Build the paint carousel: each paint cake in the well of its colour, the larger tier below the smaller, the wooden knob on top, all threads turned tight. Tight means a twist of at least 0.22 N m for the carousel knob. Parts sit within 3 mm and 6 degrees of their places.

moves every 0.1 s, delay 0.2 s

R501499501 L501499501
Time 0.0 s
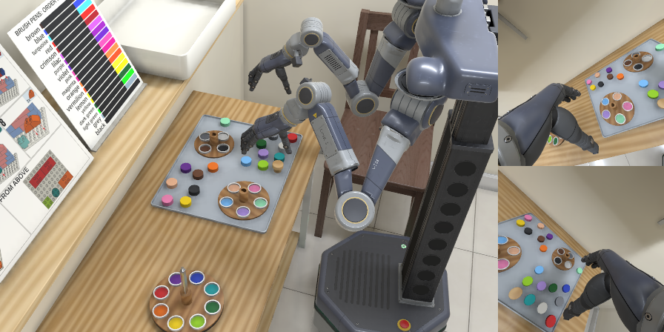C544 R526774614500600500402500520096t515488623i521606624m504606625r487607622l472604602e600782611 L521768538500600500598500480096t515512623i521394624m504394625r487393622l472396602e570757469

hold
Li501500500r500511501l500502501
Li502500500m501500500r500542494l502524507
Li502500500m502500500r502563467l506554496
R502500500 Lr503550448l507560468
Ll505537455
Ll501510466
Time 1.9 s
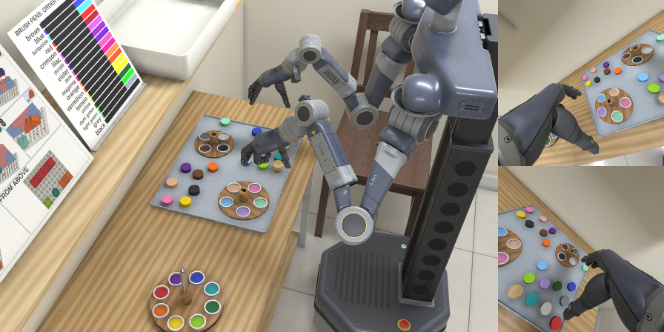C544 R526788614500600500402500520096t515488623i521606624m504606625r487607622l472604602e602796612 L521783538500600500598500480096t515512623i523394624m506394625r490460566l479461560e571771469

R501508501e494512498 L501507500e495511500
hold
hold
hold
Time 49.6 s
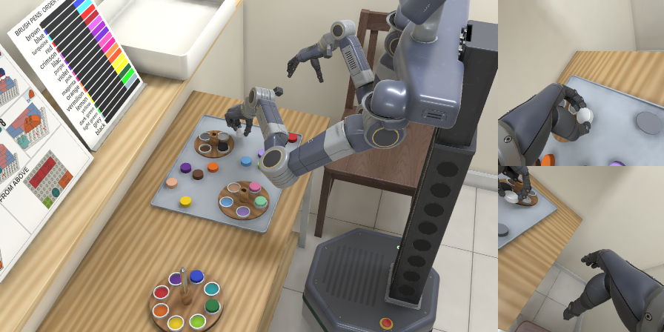C544 R562810680500600500405500532096t515488623i521606624m504606625r487607622l472604602e616809626 L501825624500600500566500425027t515474624i523432625m507431625r490459556l478458551e529773526

L484505504
L494504501
L499504499
hold
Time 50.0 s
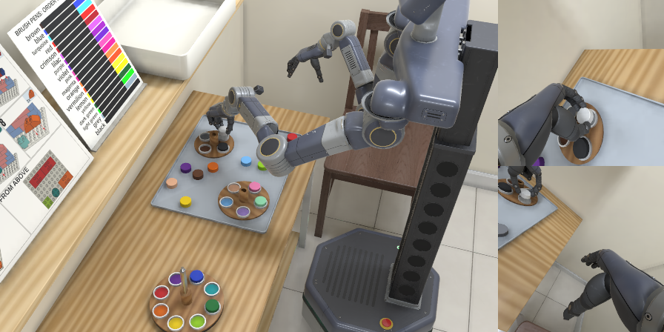C544 R562810681500600500405500532096t515488623i521606624m504606625r487607622l472604602e616809626 L487826628500600500566500425027t515474624i523432625m507431625r490457556l478458551e528770533

hold
hold
hold
hold
L501499498
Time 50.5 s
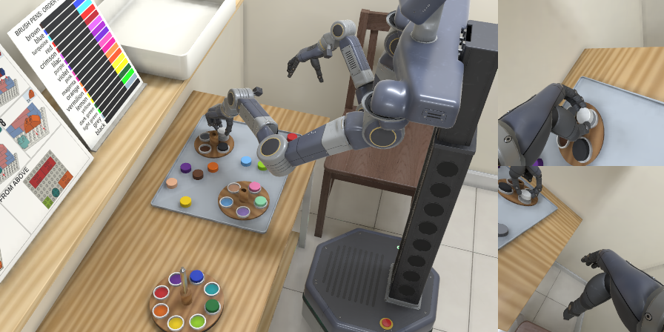C544 R562810681500600500405500532096t515488623i521606624m504606625r487607622l472604602e616809626 L487828628500600500566500425027t515474624i523432625m507431625r490457556l478458551e529771533

hold
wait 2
L501502499
L501504499
L502505499
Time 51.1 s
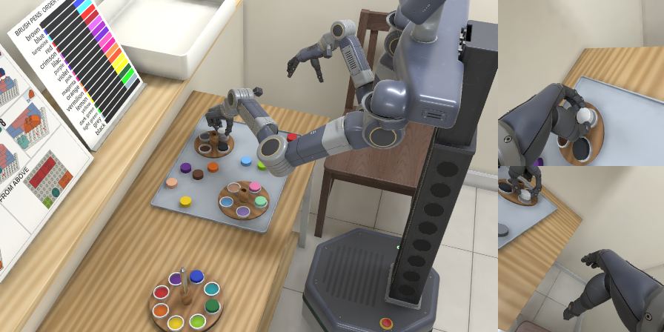C544 R562810681500600500405500532096t515488623i521606624m504606625r487607622l472604602e616809626 L487828628500600500566500425027t515474624i523432625m507431625r490457556l478458551e529771533

L501505499
L501503499
hold
L501500499
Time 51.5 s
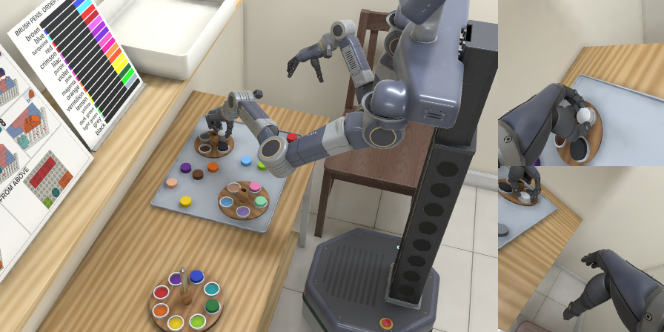C544 R562810681500600500405500532096t515488623i521606624m504606625r487607622l472604602e616809626 L487830628500600500566500425027t515474624i523432625m507431624r490457556l478458551e529772533

hold
Lt501492498i500503499m500504499
L501500499t500497500i500501500m500501500
L501501499t500501500i500499500m500499500
Lt500502500i500498500m500498500
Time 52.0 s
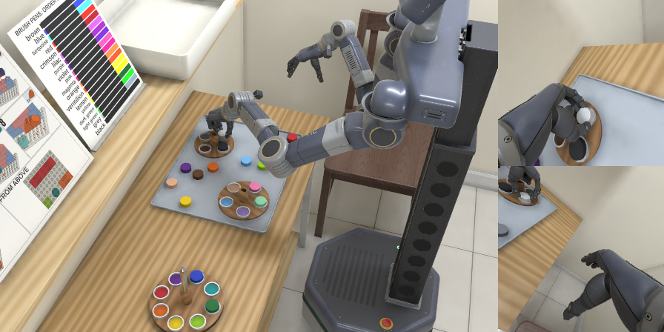C544 R562810681500600500405500532096t515488623i521606624m504606625r487607622l472604602e616809626 L487830628500600500566500425028t515474624i524432625m507431625r490457556l478458551e529772533

L501499500t500503500i500497500m500497500
L504492500t500504500i500496500m500496500
L509485499t500509500i500491500m500492500r500502504l500501502
L524482498t500508500m500492500r500501504l501502506e497496491
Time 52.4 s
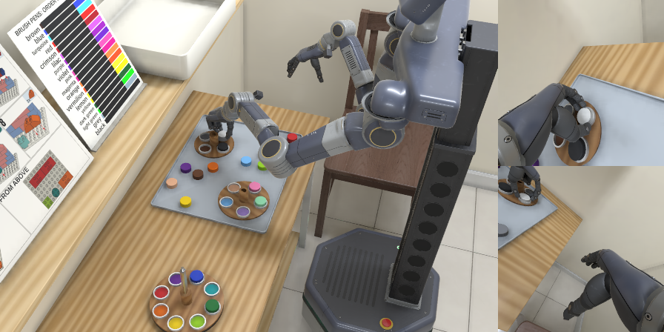C544 R562810681500600500405500532096t515488623i521606624m504606625r487607622l472604602e616809626 L488830628500600500566500425035t515478624i524428625m507428625r490457556l478458551e529772533

L540484498t500506500i500494500r500502507
L549489498r500500504l500500502
L553495498r500499503l500500502
L553498498r500500502e505509498
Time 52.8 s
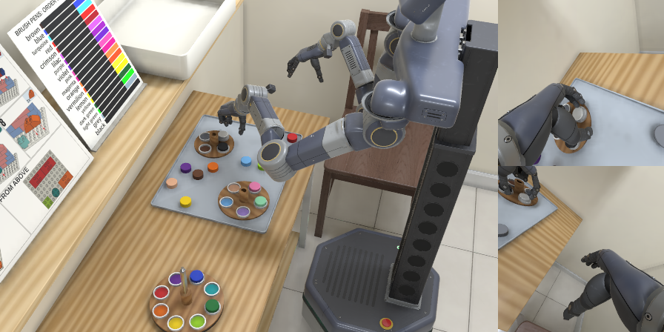C544 R562810680500600500405500532096t515488623i521606624m504606625r487607622l472604602e616809626 L500824627500600501566501425050t515486624i524420625m507420625r490459562l479460557e529772529

L553500499l501501503
L553500499499501499500r500501501
L553500499r500501501l500500501e508510507
L552503498r500501501e508510509
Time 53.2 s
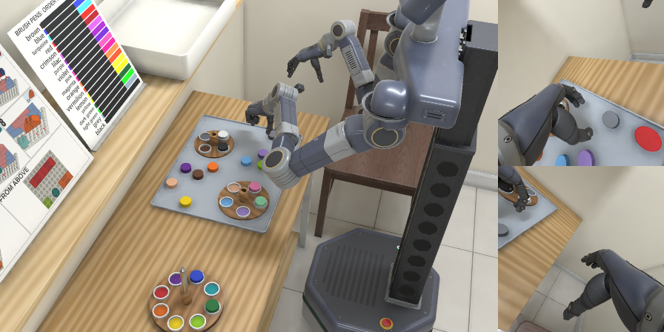C544 R562810681500600500405500532096t515488623i521606624m504606625r487607622l472604602e616809626 L526823626500600500566500425052t515486624i524420625m507420625r490459565l479461559e533778528

L548506498r500500501e509511510
L534508499e508509508
L519509499
L508508499500500500500
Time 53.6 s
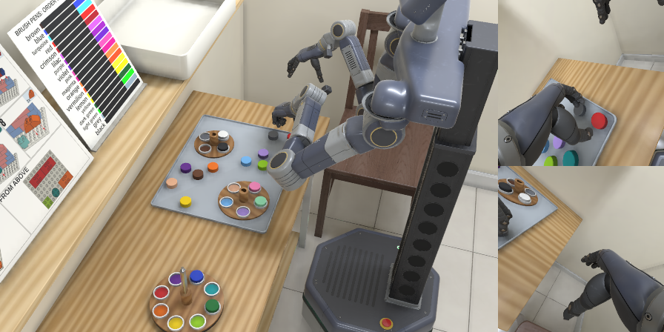C544 R563810681500600500405500532096t515488623i521606624m504606625r487607622l472604602e616809626 L545825625500600500565500424052t515486624i524420625m507420625r490460566l478461559e536782530

L503506499
hold
hold
hold
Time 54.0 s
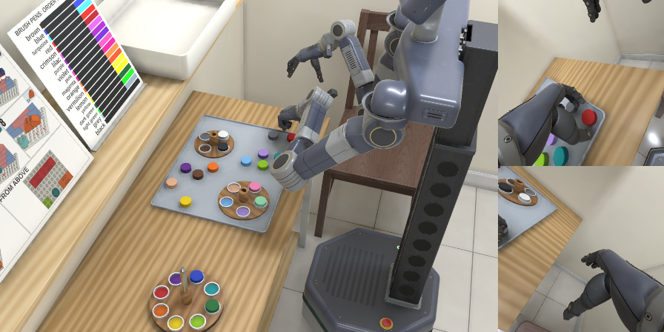C544 R562810681500600500405500532096t515488623i521606624m504606625r487607622l472604602e616809626 L548828625500600500565500424052t515486624i524420625m507420625r490460566l478461559e538784531

L500506500t500492500i500508500m500508500
L500512500t500488500i500512500m500512500
L501511500t500488500i500512500m500511500
L501507500t500498500i500501500m499500500
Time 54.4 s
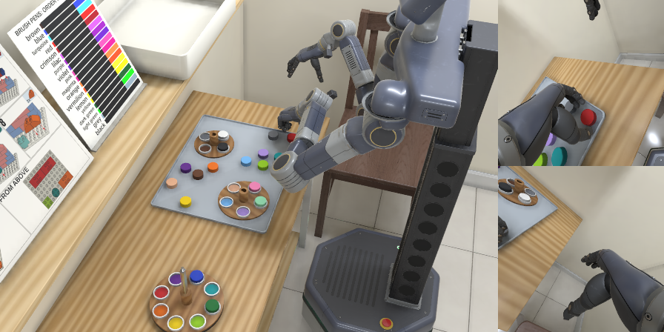C544 R562810681500600500405500532096t515488623i521606624m504606625r487607622l472604602e616809626 L548830625500600500565500424043t515483624i524424625m507424625r490460566l478461559e538785531

L501503499t501494499i499502500m500502500r500500498l500500499
L501501499t501489497i499504499m500504498r500500497l501500497
Lt501488497i499506499m500507498
L500498499i500506499r500500497l501499497
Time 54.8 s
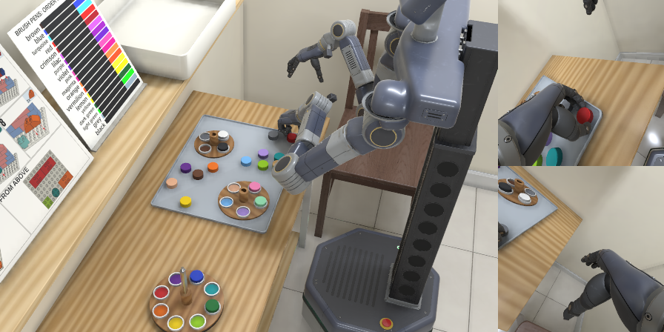C544 R563810681500600500405500532096t515488623i521606624m504606625r487607622l472604602e616809626 L548833625500600500566500424029t515475624i523431625m506430625r490460565l478461559e539786531

L499491497500499500500r500500497
L496484493500497500500r500500497l500500498e494494498
L486480481500492500500r500500497l500500498e494494488
L475479469500487500500e497498477
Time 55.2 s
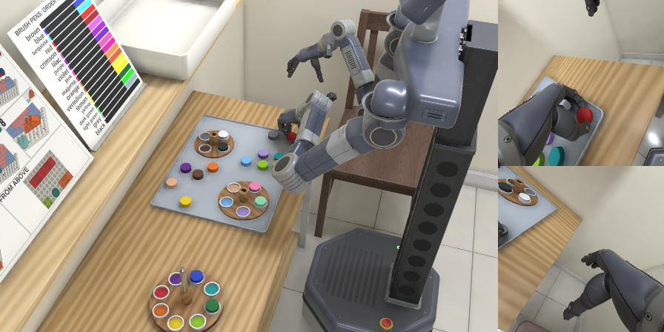C544 R562810681500600500405500532096t515488623i521606624m504606625r487607622l472604602e616809626 L548830625500600500566500425027t515474624i524432625m506431625r490460561l479460555e539786530

L470485461500484500500r500499497l500499498e501501470
L468493458500483500500e504502467
L467498458500483500500e507502466
L466499458499483500500r499499499l500499498e509502468
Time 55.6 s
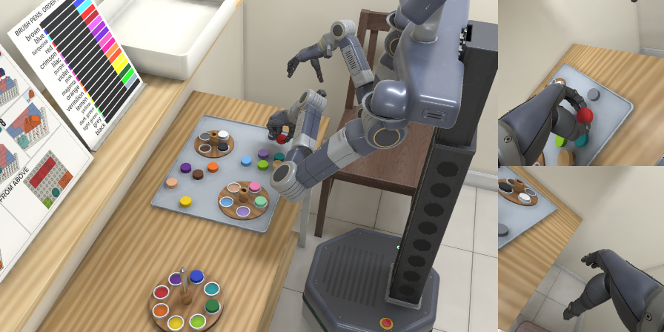C544 R562810681500600500405500532096t515488623i521606624m504606625r487607622l472604602e616809626 L536823611500600500580500440027t515474624i524432625m506431625r491459558l479459553e538785521

L466499457499484500500e510501470
L467500457499484501500e510500471
L467500458500483501500r500498499e510499474
L467499458500483500500e510499477
